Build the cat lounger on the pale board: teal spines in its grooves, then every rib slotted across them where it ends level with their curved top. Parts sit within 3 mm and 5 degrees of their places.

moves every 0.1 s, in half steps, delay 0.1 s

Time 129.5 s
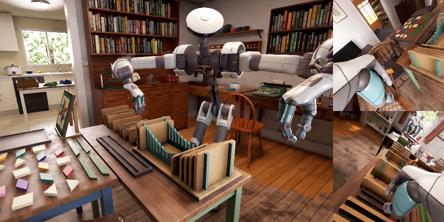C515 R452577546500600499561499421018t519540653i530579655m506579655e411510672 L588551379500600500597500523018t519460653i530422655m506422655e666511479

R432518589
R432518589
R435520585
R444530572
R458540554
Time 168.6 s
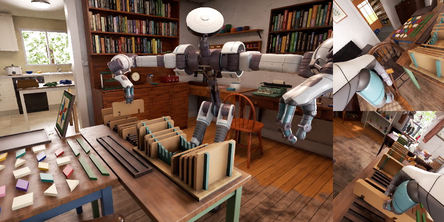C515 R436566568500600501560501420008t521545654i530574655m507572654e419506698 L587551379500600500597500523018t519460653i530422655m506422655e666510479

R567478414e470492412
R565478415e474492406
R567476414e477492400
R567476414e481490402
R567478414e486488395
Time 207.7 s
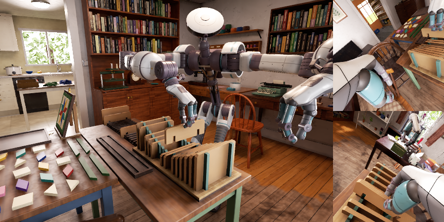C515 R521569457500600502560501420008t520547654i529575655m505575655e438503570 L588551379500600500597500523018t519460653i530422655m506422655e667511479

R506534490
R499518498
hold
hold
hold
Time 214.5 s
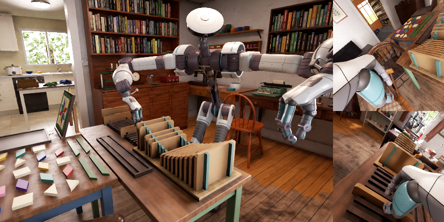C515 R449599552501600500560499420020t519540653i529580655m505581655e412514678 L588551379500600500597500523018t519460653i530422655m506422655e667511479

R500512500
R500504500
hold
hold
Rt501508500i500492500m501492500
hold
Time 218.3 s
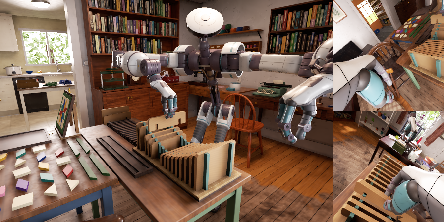C515 R502567482500600501560501420008t520545654i530574655m505573655e421501595 L588551379500600500597500523018t519460653i530422655m506422655e667511479

R535552454
R519548475
R506538490
R499520498
R500508500
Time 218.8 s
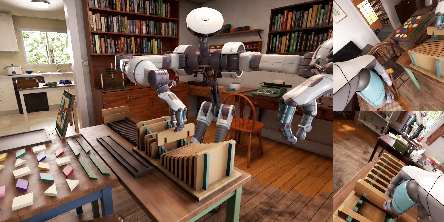C515 R511579470500600501560501420008t520545654i530574655m505573655e429508582 L588551379500600500597500523018t519460653i530422655m506422655e667511479

hold
hold
R498510501502498504500
R498522501503494505500e505500493
R500524500e505504493
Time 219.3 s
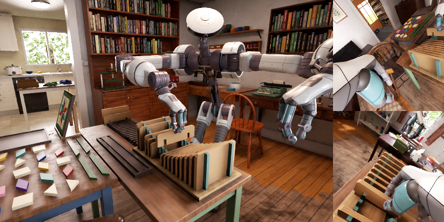C515 R511581471499600501561501421008t520545654i530574655m505573655e429509582 L588551379500600500597500523018t519460653i530422655m506422655e667511479

R500522500e503508496
R500524500
R500524500
R500528500
R502534499
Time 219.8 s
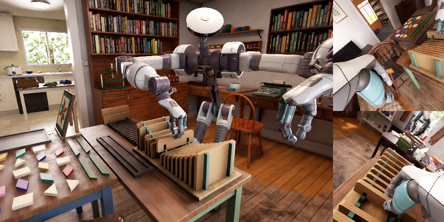C515 R511587471498600501562502422008t520545654i530574655m505573655e430511581 L588551379500600500597500523018t519460653i530422655m506422655e667511479

R502534499
R500528500
R500526500e502508499
R500524500
R500514500
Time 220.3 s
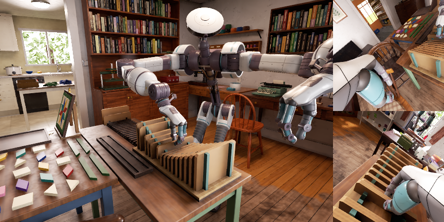C515 R511595470498600501562502422008t520545654i530574655m505573655e431516580 L588551379500600500597500523018t519460653i530422655m506422655e667511479

hold
hold
R498500501
hold
hold
R500500500t498492500i500504500m500504500
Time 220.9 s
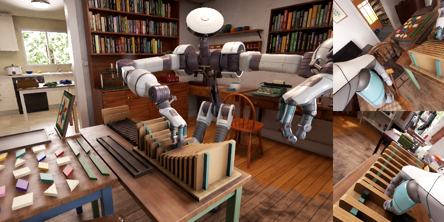C515 R511597470498600501562502422008t520545654i530574655m505573655e431517580 L588551379500600500597500523018t519460653i530422655m506422655e667511479

Rt498489499i500507500m500507500
Rt499491498i500508500m500509500
Rt499492499i500505500m500505500
Rt500501500i500499500m500499500
Rt500504500i500497500
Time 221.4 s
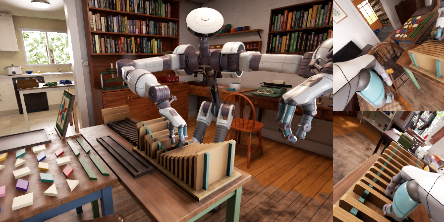C515 R511597470498600501562502422025t519535653i530581654m505581654e431517580 L588551379500600500597500523018t519460653i530422655m506422655e667511479

Rt500506500i500497500
hold
hold
hold
R500482500
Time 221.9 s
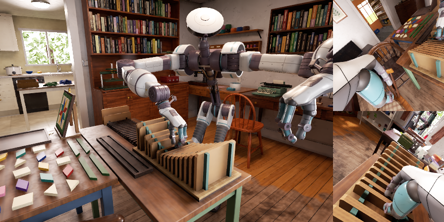C515 R511597470498600501562502422018t519540653i530578654m505578654e431517580 L588551379500600500597500523018t519460653i530422655m506422655e667511479

R497462504
R487442515
R477432531e473460536
R460430551e461456557
R449442568e453464577
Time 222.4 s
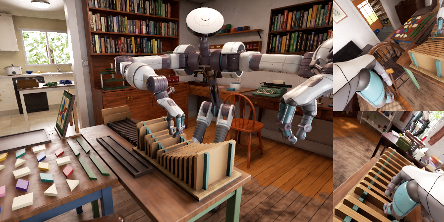C515 R507584475498600501562502422018t519540653i530578654m505578654e427511584 L588551379500600500597500523018t519460653i530422655m506422655e667511479

R440452577e453474586
R437458580e455478594
R436466583e460484595
R434478584502500499500e462490604
R433488586e467496605
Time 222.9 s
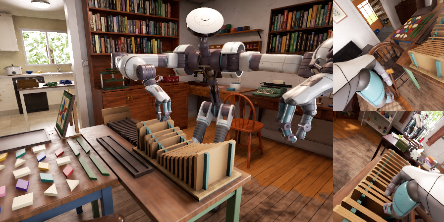C515 R491573496498600500562502422018t519540653i530578654m505578654e416503608 L588551379500600500597500523018t519460653i530422655m506422655e667511479

R431492587e473500607
R431496587502500499500e478502609
R431498587e483504611
R432498589e489504613
R431496587502502499500e495502612
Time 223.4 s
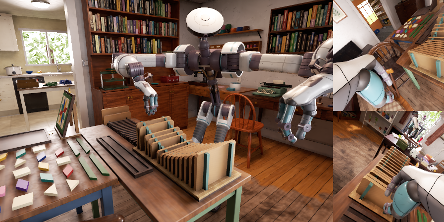C515 R473571520498600500562501422018t519540653i530578654m505578654e409503638 L588551379500600500597500523018t519460653i530422655m506422655e667510479

R431498587e500506614
R431496587e506504608
R431498590502500499500e512500610
R432496589
R431494587
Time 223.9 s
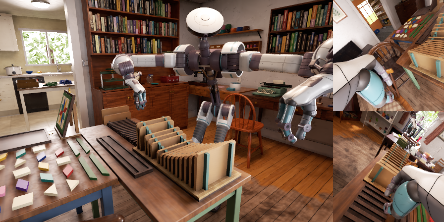C515 R455569544499600500561500421018t519540653i530578654m505578654e410504668 L588551379500600500597500523018t519460653i530422655m506422655e667510479

R431496587
R431498587
R431498587502502499500
R431496587
R431496587
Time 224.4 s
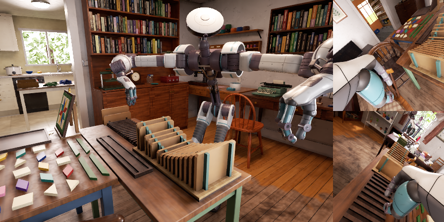C515 R437568567499600500561500420018t519540653i530578654m505578654e418506695 L588551379500600500597500523018t519460653i530422655m506422655e667510479

R431496587502500499500
R431498587
R431498587
R431496587e537502557
R431498587e536506551 Le501506502
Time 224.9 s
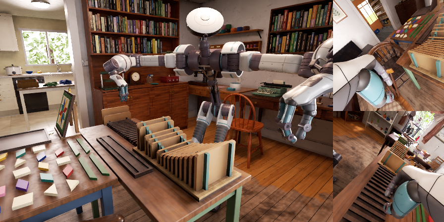C515 R417567593500600499561500420018t519540653i530578654m505578654e431505718 L588551379500600500597500523018t519460653i530422655m506422655e667511479

R433504586e531504545
R434518584e527500538
R439540579502500499500e521504530
R450550562
R464552544
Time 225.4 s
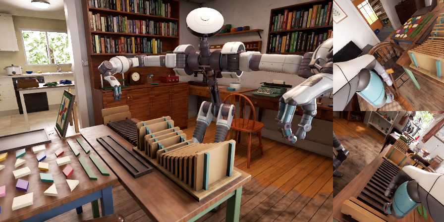C515 R402572613500600499560499420018t519540653i530578654m505578654e437506727 L588551379500600500597500523018t519460653i530422655m506422655e666511479

R479544526
R492534511
R499518503
R500506500
hold
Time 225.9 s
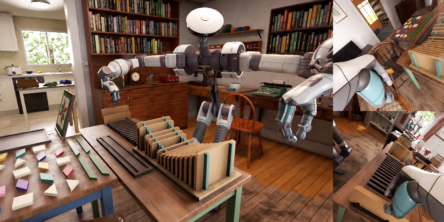C515 R398581618500600500561500420017t518540653i530578654m505578654e438506728 L588551379500600500597500523018t519460653i530422655m506422655e667511479

hold
R499510498
R499522498
R499528498
R500526500
R500524500
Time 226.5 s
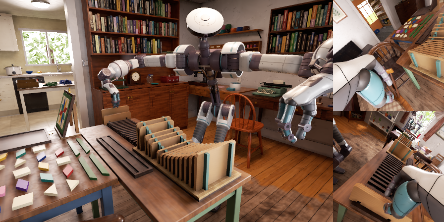C515 R398586618500600500560500420017t518540653i530578654m505578654e438506727 L588551379500600500597500523018t519460653i530422655m506422655e666511479

R500522500
hold
R500504500
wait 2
Rt501508500i500495500m500495500
hold
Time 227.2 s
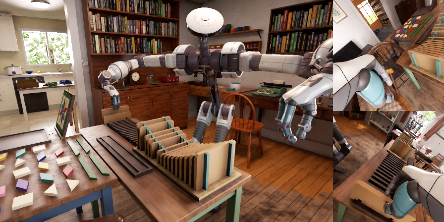C515 R398589618500600500560500420017t518540653i530578654m505578654e437506726 L588551379500600500597500523018t519460653i530422655m506422655e666511479

hold
Rt501506500i500497500m501497500
Rt501510499i499495500m501495499
Rt502513497i499493499m501494498
Rt503516496i499492498m501492497
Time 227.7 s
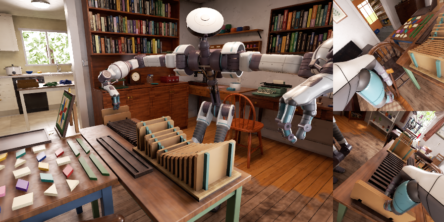C515 R398589618500600500560500420009t519545654i530575655m506575656e437506726 L588551379500600500597500523018t519460653i530422655m506422655e666511479

Rt502514496i500490497m500491496
Rt502512496i500492497m500490495
hold
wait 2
R500484500
R500466500
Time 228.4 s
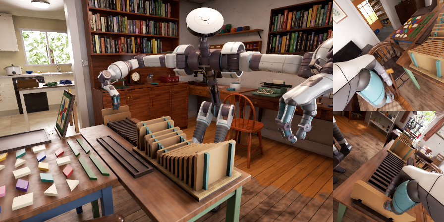C515 R398589618500600500560500420008t519545654i530573655m506573655e437506726 L588551379500600500597500523018t519460653i530422655m506422655e666511479

R499446498
R503432496
R512418483e503502505
R523410469e496506497
R536416451
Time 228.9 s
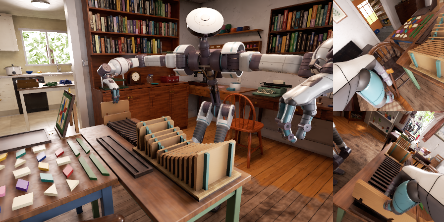C515 R399574616500600500560500420008t520545654i530574655m506573654e438506728 L588551379500600500597500523018t519460653i530422655m506422655e666511479

R549432436502502499500
R560452422
R565468415500500500500
R568478411
R568478411
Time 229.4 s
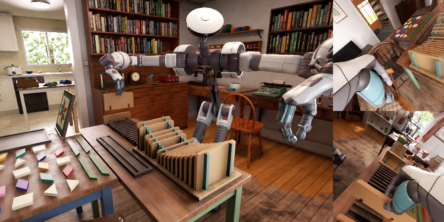C515 R413558598500600501560501420008t520545654i530574655m506572654e433505721 L588551379500600500597500523018t519460653i530422655m506422655e667511479

R566478412
R567480414
R569480413
R568478411e461488426
R568478411e463484420
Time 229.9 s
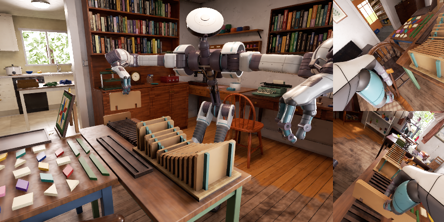C515 R431552575500600501560501420008t520545654i530574655m506572654e422504704 L588551379500600500597500523018t519460653i530422655m506422655e666511479

R566478412e467484418
R567480414e469486410
R569476413e472486407
R569478413e476484405
R569478413e481480398
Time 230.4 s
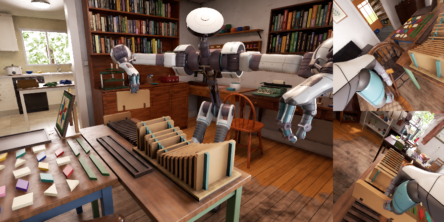C515 R449546551500600501560501420008t520545654i530574655m506572654e413500680 L588551379500600500597500523018t519460653i530422655m506422655e666511479

R568478411e485478398
R569480413e491478395
R567480414e495482395
R566480412e502480394 Le500502500
R566486412e506482394
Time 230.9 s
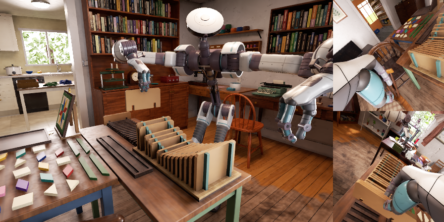C515 R467540527500600501560501420008t520545654i530574655m506572654e409494651 L588551379500600500597500523018t519460653i530422655m506422655e666511479

R569492413e513480395 Le500492500
R567522418498500501500e515498399
R561536421e518500409
R548558439
R534552452
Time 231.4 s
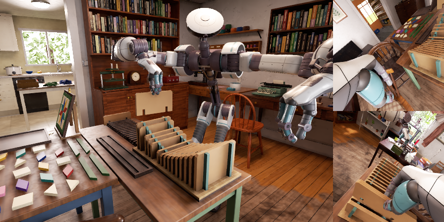C515 R485543505499600502560502420008t520545654i530574655m506572654e412491622 L588552379500600500597500523018t519460653i530422655m506422655e667511479

R520550472
R508536489
R499520498
hold
hold
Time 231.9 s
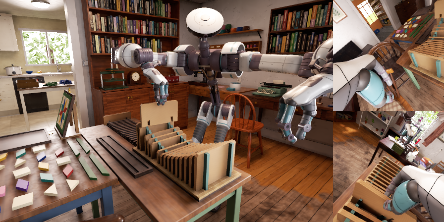C515 R490553497499600501560501420008t520545654i530574655m506572654e414495613 L588551379500600500597500523018t519460653i530422655m506422655e666511479

hold
R501506497504494500500
R501512497509490500500
R501514497509492500500
R499512498
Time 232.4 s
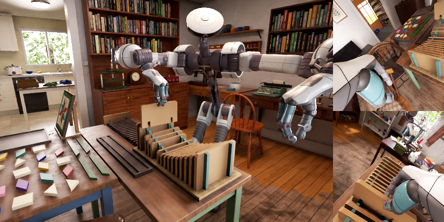C515 R490554497499600504563503423008t520545654i530574655m506572654e415496611 L588551379500600500597500523018t519460653i530422655m506422655e667511479

R500514500e501500497
R501520502e500502500
R501524502e501508497
R500528500e501512497
R500542500e498518501
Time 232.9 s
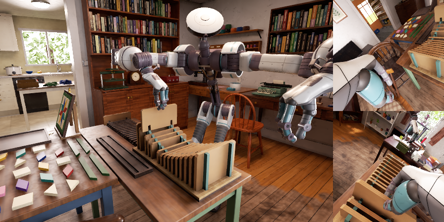C515 R490560497499600506564505424008t520545654i530574655m506572654e415498610 L588551379500600500597500523018t519460653i530422655m506422655e667511479

R500554500e498524501
R500564500e499532498
R499562498e502530495
R500554500e501526497
R500538500e500516500
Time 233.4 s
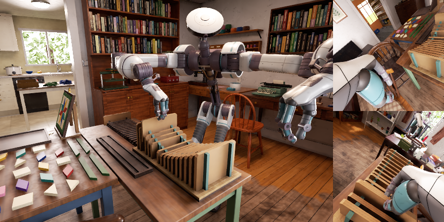C515 R490574497499600506564505424008t520545654i530574655m506572654e415504609 L588551379500600500597500523018t519460653i530422655m506422655e667511479

R500520500
hold
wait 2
R500500500
Rt498488499i500503500m500508500
Rt499490498i500504500m500509499
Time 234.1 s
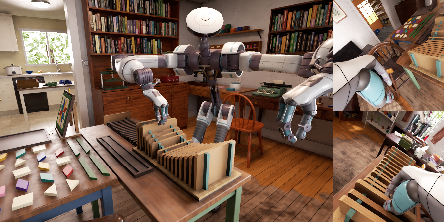C515 R490579497499600505564505423008t520545654i530574655m506572654e415507609 L588551379500600500597500523018t519460653i530422655m506422655e667511479

Rt500491498i500505500
Rt500494499i500503500m500503500
Rt500501501i500501500m500498501
Rt500504501i500499500m500497501
Rt500506501
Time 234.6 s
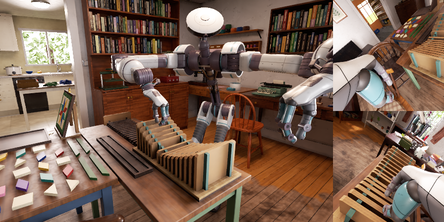C515 R490579497499600505564505423025t519534652i530578655m506580654e415507609 L588551379500600500597500523018t519460653i530422655m506422655e667511479

hold
hold
hold
hold
R499482503
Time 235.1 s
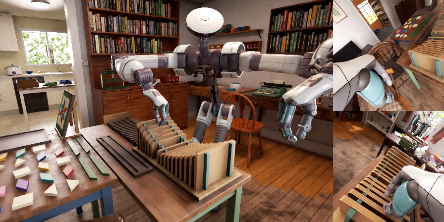C515 R490579497499600505564505423017t519540653i530577655m506578654e415507609 L588551379500600500597500523018t519460653i530422655m506422655e667511479

R495464507
R482446522
R469442542
R454454561e480478572
R441474576e478486591
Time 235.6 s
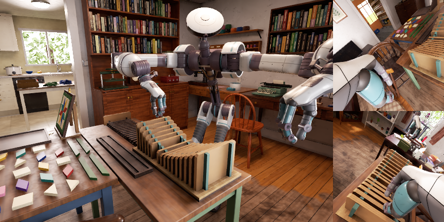C515 R485567503499600505564504423017t519540653i530577655m506578654e413503616 L588551379500600500597500523018t519460653i530422655m506422655e667511479

R434496584500502500500e480500604
R433512586e483512611
R433518586e489514608
R431518587e494512610
R431518587500502500500e500514614
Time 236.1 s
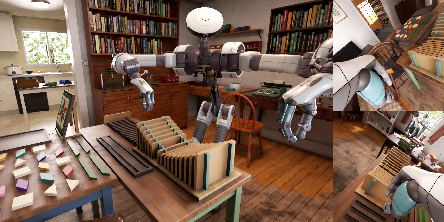C515 R468568526499600504563504423017t519540653i530577655m506578654e409503644 L588551379500600500597500523018t519460653i530422655m506422655e667511479

R433516586e506506611
R432520589e511510608
R432518589499500498500e517508607
R431518587499502498500
R433520586
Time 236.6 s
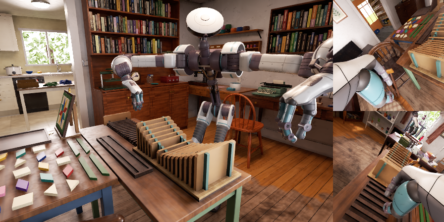C515 R450573550500600502563502422017t519540653i530577655m506578654e411506674 L588551379500600500597500523018t519460653i530422655m506422655e667511479

R433516586
R433518586500502500500
R433516586
R432518589500502500500
R431518587
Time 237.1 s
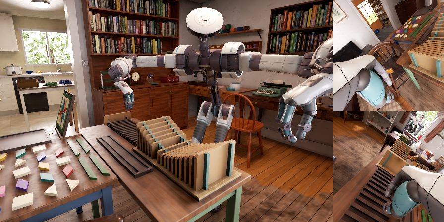C515 R432577573500600501561501421017t519540653i530577655m506578654e420507700 L588551379500600500597500523018t519460653i530422655m506422655e667511479

R433518586
R433516586500500500500
R433518586
R433520586
R436522583e529500541 Le501500502
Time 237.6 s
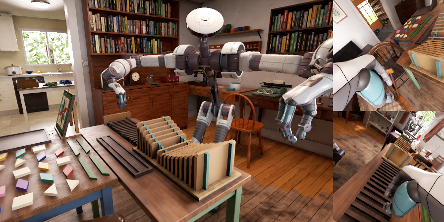C515 R414582597501600500561499421017t519540653i530577655m506578654e430506717 L588551379500600500597500523018t519460653i530422655m506422655e667511479

R446530571
R459538552501502502500
R476542532
R489532514
R497518504
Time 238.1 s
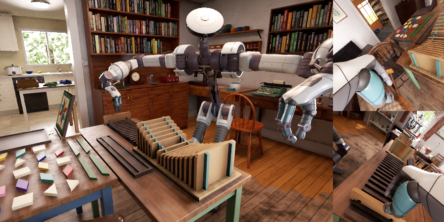C515 R403591611500600500560500420017t519540653i530577655m506578654e435506724 L588551379500600500597500523018t519460653i530422655m506422655e667511479

R500506500
hold
hold
R501510502
R501520502
R501526502
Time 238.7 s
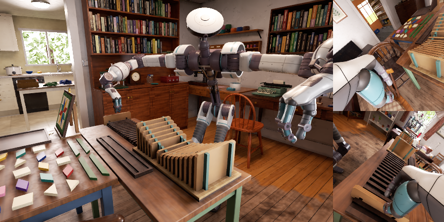C515 R403594612500600500560500420017t519540653i530577655m506578654e435506724 L588551379500600500597500523018t519460653i530422655m506422655e667511479

R500528500500498500500
R500526500
R500520500
R500510500
R500504500
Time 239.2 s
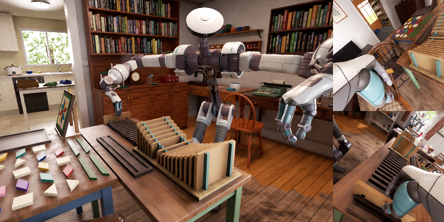C515 R403600612500600500561500421017t519540653i530577655m506578654e433506722 L588551379500600500597500523018t519460653i530422655m506422655e667511479

hold
hold
Rt500508500i500496500m500495500
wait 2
Rt501506499i500497499m500497500
Rt502510497i500495498m500496499
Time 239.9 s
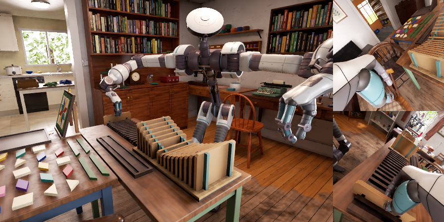C515 R403600612500600500561500421010t519544654i530575655m506575655e433506722 L588551379500600500597500523018t519460653i530422655m506422655e667511479

Rt502513496i500493498m500494499
Rt502513496i500492497m500493498
Rt502514495i500491497m500492497
Rt502516495i500489496m501492496
hold
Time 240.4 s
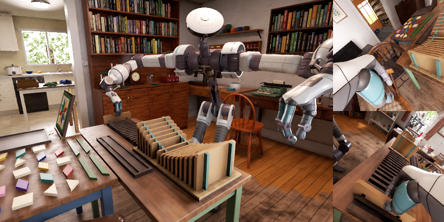C515 R403600612500600500561500421008t520545654i530574655m505573655e433506722 L588551379500600500597500523018t519460653i530422655m506422655e667511479

hold
R500482500
R502464499
R504448496
R508436489
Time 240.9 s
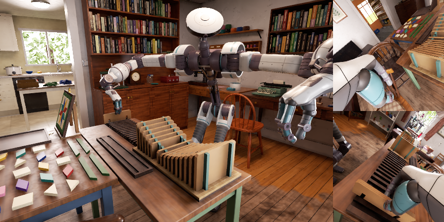C515 R403596612500600500561500421008t520545654i531573654m506573655e434506723 L588551379500600500597500523018t519460653i530422655m506422655e667511479

R523428469
R539428447
R554442429
R560458419
R565470415
